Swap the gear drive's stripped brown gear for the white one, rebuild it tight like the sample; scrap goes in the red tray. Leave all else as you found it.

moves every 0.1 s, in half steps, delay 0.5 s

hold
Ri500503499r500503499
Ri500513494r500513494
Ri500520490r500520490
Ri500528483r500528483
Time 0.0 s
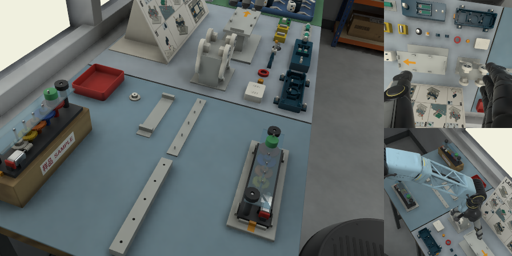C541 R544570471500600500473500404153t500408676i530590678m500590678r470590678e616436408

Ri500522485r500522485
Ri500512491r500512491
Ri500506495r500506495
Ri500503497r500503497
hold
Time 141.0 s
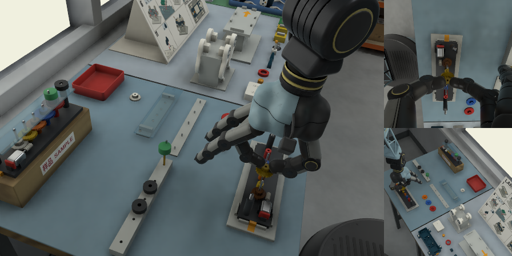C541 R540606349496600501406496533006t500483658i530611667m500513660r470610668e587430361

R443524554i500504497
R462534536i500499500
R482544518
R494550505
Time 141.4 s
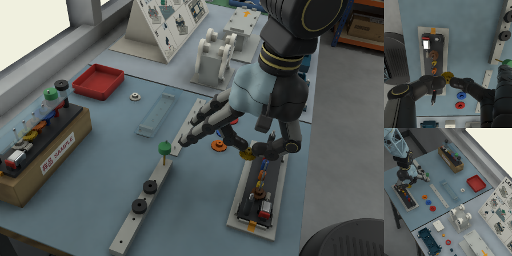C541 R531603358496600501406496533006t500483658i530611668m500513660r470610668e587431367

R500552500i500498501
R500544500
R500526500
hold
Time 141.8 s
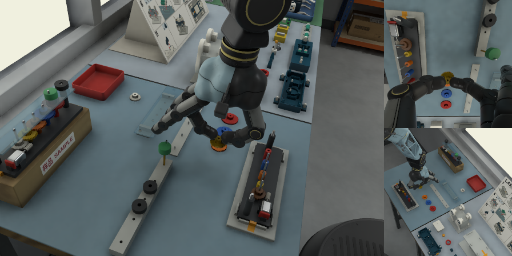C541 R520608368497600501406497533006t500483658i530613666m500513660r470610668e581438376

hold
R502498500
hold
hold
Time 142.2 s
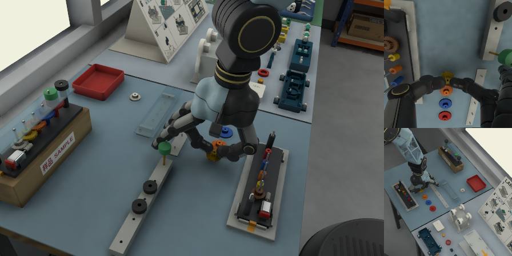C541 R520618368496600501406496533006t500483658i530611667m500513660r470610668e574445375

R500508500
R500520500
R500520500t500501499m500499499
Rt500499500m500501500
hold
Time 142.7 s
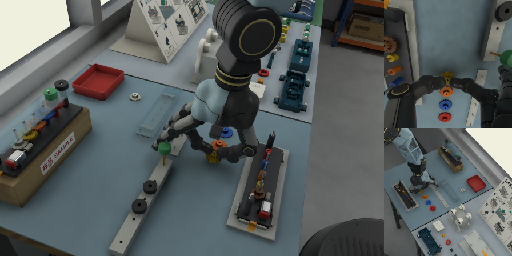C541 R520619368496600501406496533006t500483658i530611667m500513660r470610668e573445375

Rm500501500
Rt500496500i500506496m500504500r500506496
Rt500497500i500510493r500510493
Rt500498500i500510492r500511492
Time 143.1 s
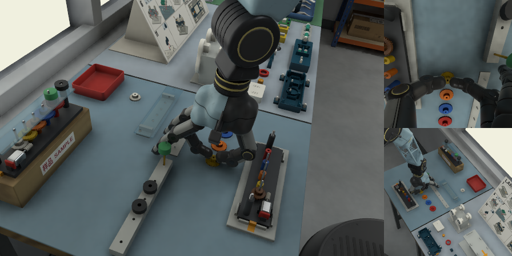C541 R520622368496600501406496533006t500483658i530611667m500513660r470610668e571447375

Ri500508494r500509493
Ri500505496
Rr500503497
Ri500501499r500502498
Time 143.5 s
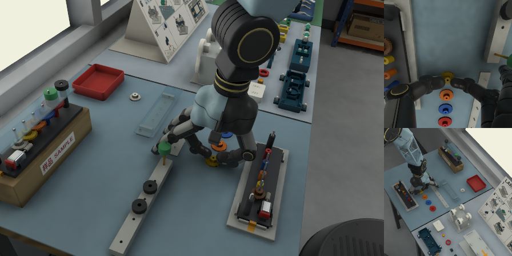C541 R520622368496600501406496533011t500481658i530613666m500515660r470613666e571447374

hold
Ri500501499
hold
hold
R500488500
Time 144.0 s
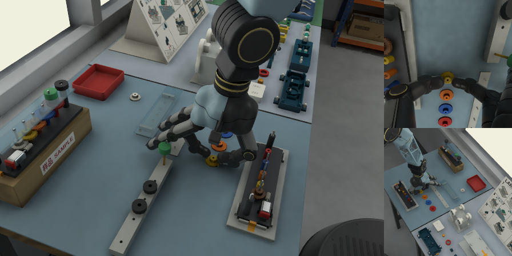C541 R520622368496600501406496533014t500480658i530623658m500517660r470623658e571447374

R500468500
R504448498
R507438491
R518438476
R530446459
R544460443e535460470
R551472432
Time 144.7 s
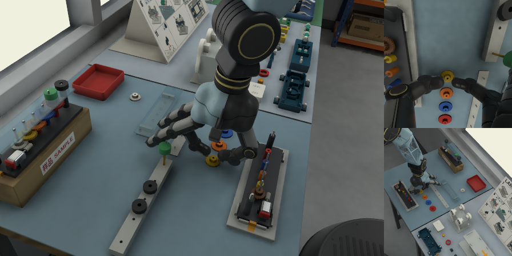C541 R520619368496600501406496533014t500480658i530625657m500517660r470624657e573445375

R553484430
R549494432
R540502445
R528508465
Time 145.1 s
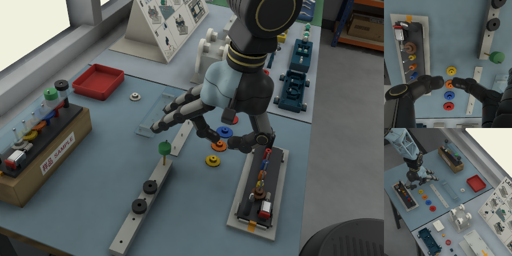C541 R523606363495600501406495533014t500480658i530625657m500517660r470624657e582436372

R516510480
hold
hold
hold
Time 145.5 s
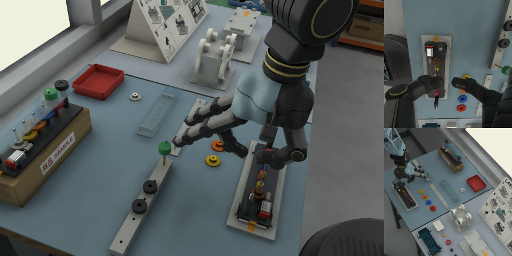C541 R534602349495600501406495533014t500480658i530625657m500517660r470624657e588430362

R500502500
R500516500
R500530500
R500540500
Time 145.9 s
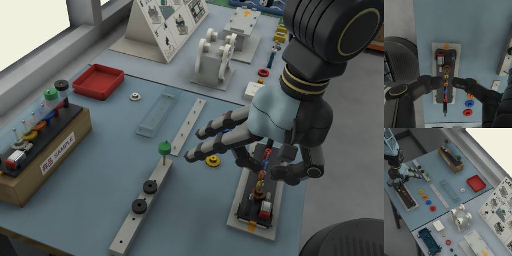C541 R538604344496600501406496533014t500480658i530625657m500517660r470624657e588429358

R500540500
R500538500
R500532500
R502518500
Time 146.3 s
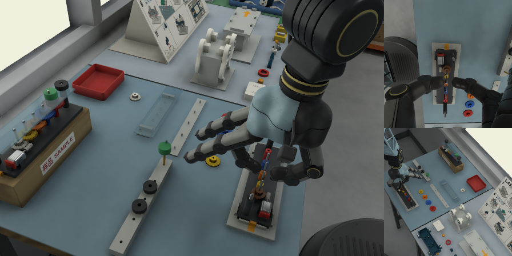C541 R538605344496600501406496533014t500480658i530625657m500517660r470624657e587430358

R502506500
hold
Rt500502500m500498500
Rt500505500m500495500
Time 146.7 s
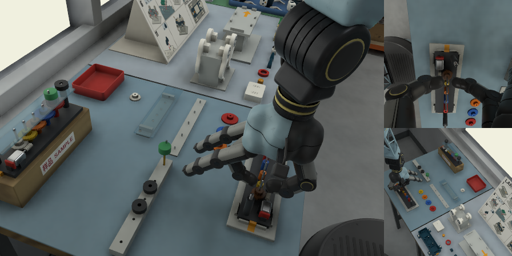C541 R538613344496600501406496533014t500480658i530625657m500517660r470624657e580436355

Rt500505500m500495500
Rt500504500m500495500
Rt500499500m500499500
Rt500500499i500497503m500497498r500497503
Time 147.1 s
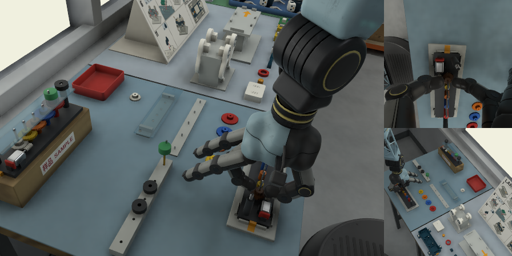C541 R538616344496600501406496533014t500480658i530625657m500517660r470624657e578437354

Ri500493506r500495505
Rt500502499i500493506m500496498r500493506
Ri500494505m500497499r500493506
Ri500494504r500496503
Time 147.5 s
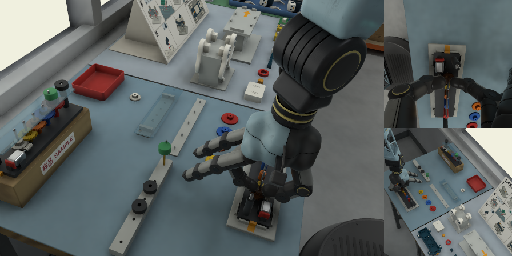C541 R538616344496600501406496533007t500484658i530625657m500514661r470624657e579437354

Rr500496503
R500498502i500496503r500498501
R500490502i500497502r500497502e501492506
R500474500e498476504
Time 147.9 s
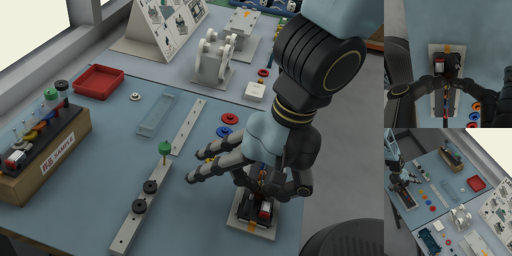C541 R538616344496600501406496533007t500483658i530619662m500513660r470619662e579437354

R500460500r500496502e498462500
R500458500e498458498
R500466500e498466500
R500480500e498480500
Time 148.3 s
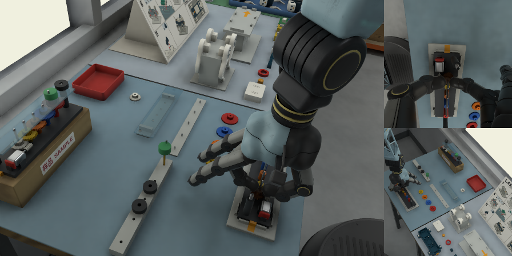C541 R538615344496600501406496533006t500483658i530613666m500513660r470614665e579437354

Re500494500
hold
hold
hold
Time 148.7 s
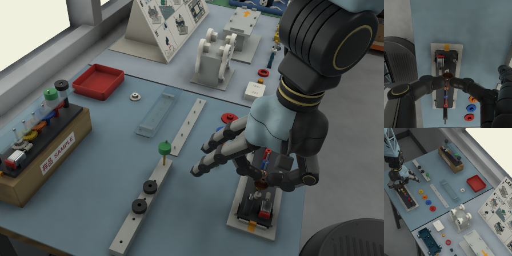C541 R538608344496600501406496533006t500483658i530611668m500513660r470610668e579430355

R498472502
R493446507500496500500
R480432520500492500500
R466438536500488498500
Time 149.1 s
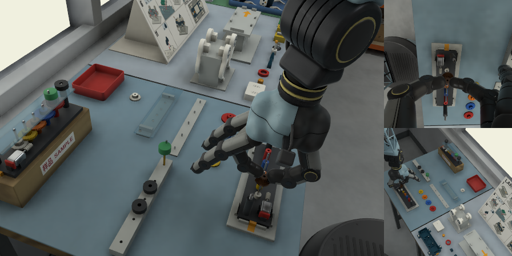C541 R538606344496600501406496533006t500483658i530611668m500513660r470610668e579428355

R445450554500486498500
R435462567500484500500
R427476572500480500500
R423488574500478500500
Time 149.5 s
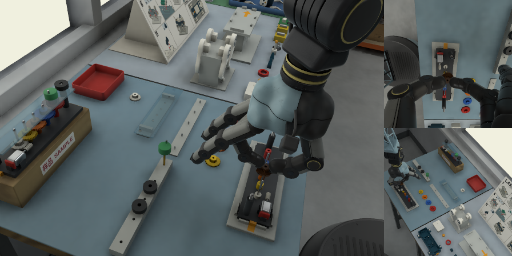C541 R537599345496600501405495531006t500483658i530611668m500513660r470610668e583424357

R424496576500478500500
R424500576500476500500
R423500574500476500500
R423500574500474500500
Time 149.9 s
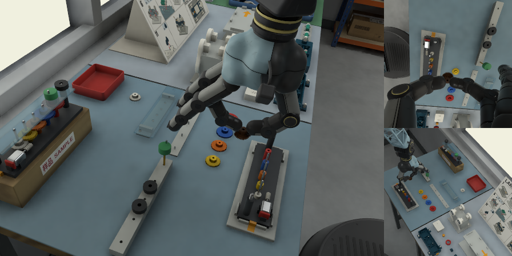C541 R526589356496600501402496520006t500483658i530611668m500513660r470610668e588421369

R423500574500474502500
R424500576500474502500e480550562
R423500574500474502500e480552560
R424500576500474502500e480554554
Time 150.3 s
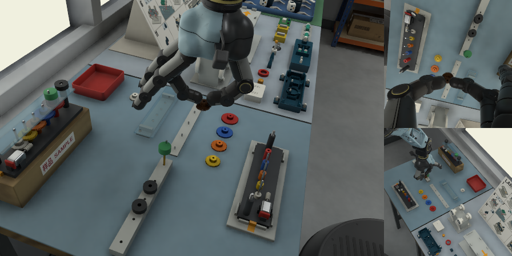C541 R509588372497600500400497503006t500483658i530611668m500513660r470610668e584427384

R424500576500476502500e477558549
R423500574500476502500e477562545
R423500574502476502500e474566539
R425500574502478502500
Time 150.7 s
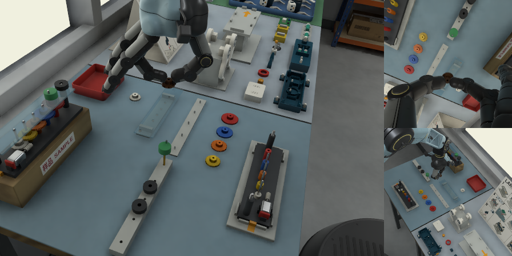C541 R493588388497600499401497483006t500483658i530611668m500513660r470610668e579437397

R425500574500478502500
R423502574500480502500
R425510574502482502500
R431520568502484502500
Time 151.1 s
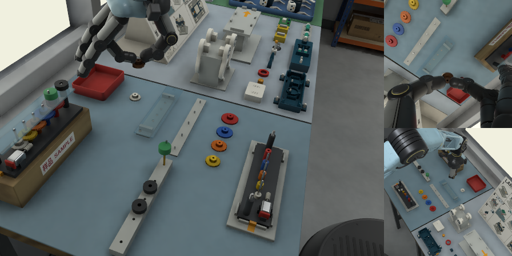C541 R476588404497600498406496465006t500483658i530611668m500513660r470610668e574450408

R447532550502488502500
R463542532500492502500
R481550514
R494554505
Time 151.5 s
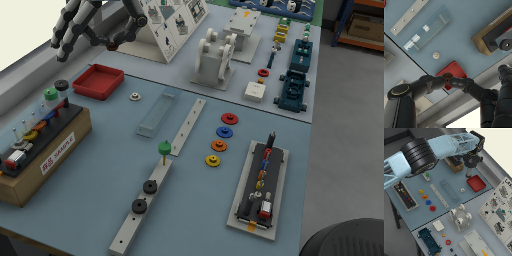C541 R460588419497600497413496451006t500483658i530611668m500513660r470610668e568466415

R500554500502500502500
R500554498
R500552498
R500544500
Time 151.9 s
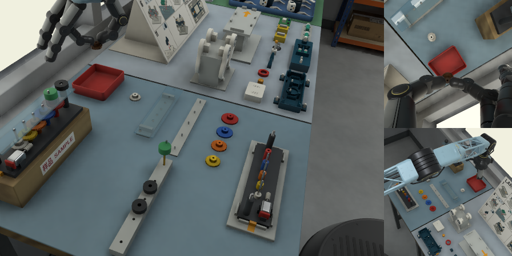C541 R450595429497600497417496444006t500483658i530611668m500513660r470610668e560485415

R500524500
R500508500
hold
hold
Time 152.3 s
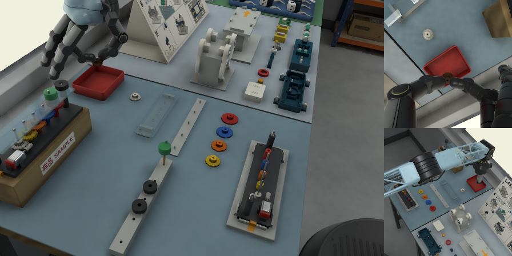C541 R450607429497600497418496444006t500483658i530611668m500513660r470610668e558493415

R502512496
R505528491
R505540491
R502542498m500498499
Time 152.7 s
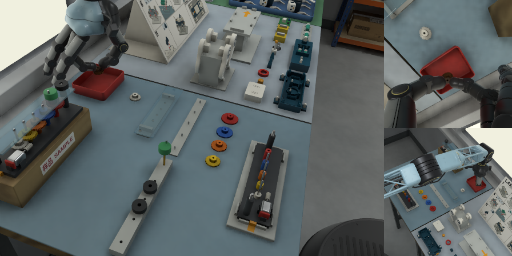C541 R450612429497600498418496444006t500483658i530611668m500513660r470610668e557496415

R500528500t500501500m500499500
Rt500499500m500501500
hold
Rt500498500m500502500
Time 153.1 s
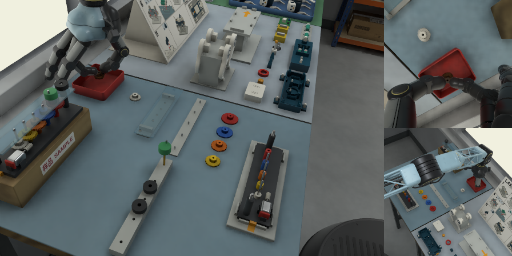C541 R450616428497600498418496444006t500483658i530611668m500513660r470610668e557497415

Rt500497500i500506496m500504500r500506496
Rt500498500i500510493m500503500r500509494
Rt500499500i500511492r500510493
Ri500508494r500508494
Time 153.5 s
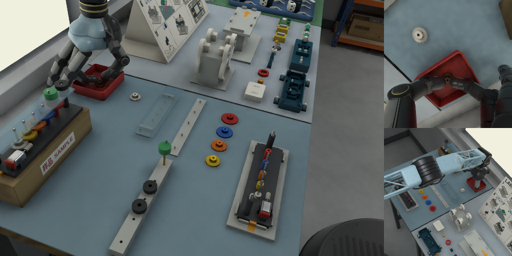C541 R450620428497600498418496444007t500483658i530611668m500513660r470610668e556501414

Ri500504496r500506495
Ri500502498
Ri500503497r500503498
hold
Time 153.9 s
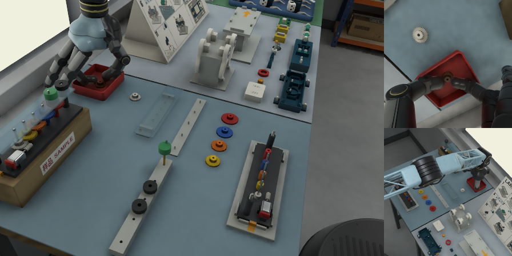C541 R450620428497600498418496444012t500481658i530618663m500516660r470616663e556501414

hold
R500476500i500505496m500501500
R502456500e509470507
R504450500i500503497e511466509
R514462495500498500500e509464511
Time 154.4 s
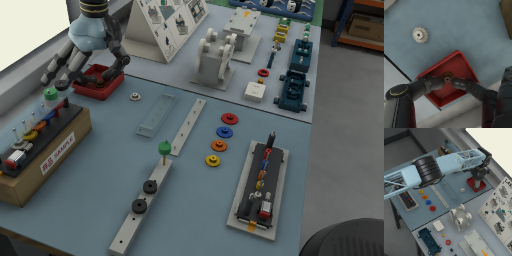C541 R450620428497600498418496444013t500481658i530621660m500517660r470625657e556501414

R532476483500494498500
R559484472500492500500
R577494466500490500500
R583498465500488498500
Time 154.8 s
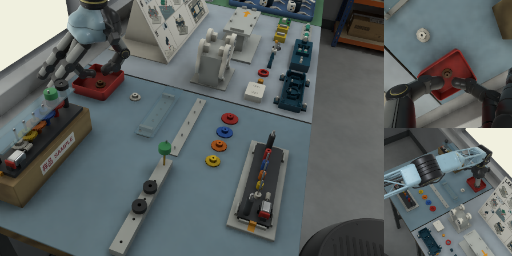C541 R451614428496600498417496444014t500481658i530625657m500517660r470625657e557497415

R569504469498490498500
R550508477498494498500
R527518487
R510526495
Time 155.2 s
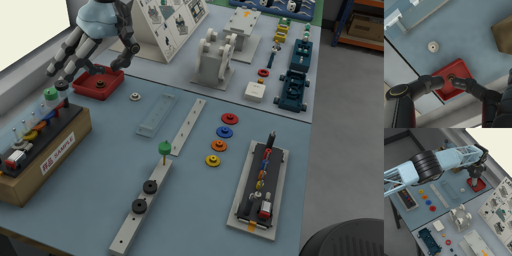C541 R459610424496600498420496440014t500481658i530625656m500517661r470625657e561486418

R502520498
R500508500500498500500
hold
hold
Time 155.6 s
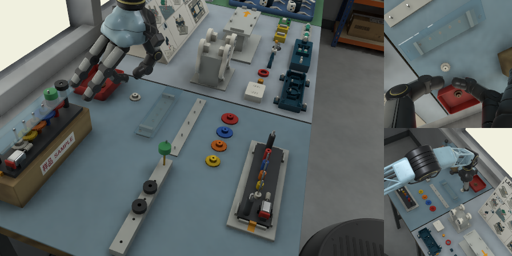C541 R473611418497600498424496435014t500481658i530625656m500517660r470625657e568473420

R504514500
R506528499
R504536500
R500534500
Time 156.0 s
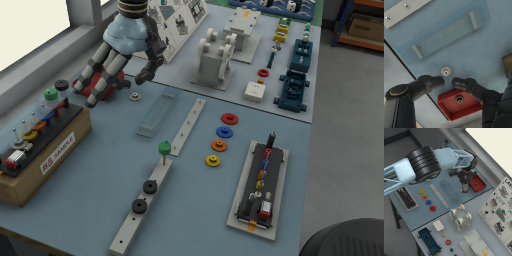C541 R473614418497600498424496435014t500481658i530625656m500517660r470625657e567474420

R500520500
hold
R500500500
Rt500502500m500498500
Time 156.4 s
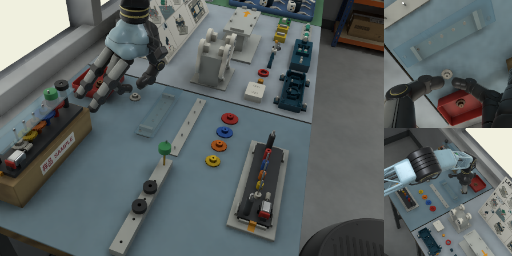C541 R474618418497600497424496435014t500481658i530625656m500517660r470625657e566476420

Rt500505500m500494500
Rt500505500
Rt500505500m500494500
Rt500500499i500499501m500498498
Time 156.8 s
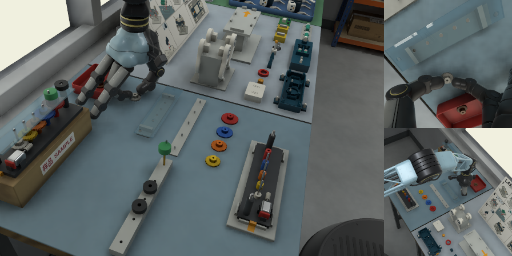C541 R474622418497600498424496435014t500481658i530625656m500517660r470625657e565479420

Rt500500498i500495505m500496497r500497503
R500498500i500493506r500495505
R500476500t500502499i500493506r500494505
R502452498500502500500i500495504m500497499r500495504e517470504
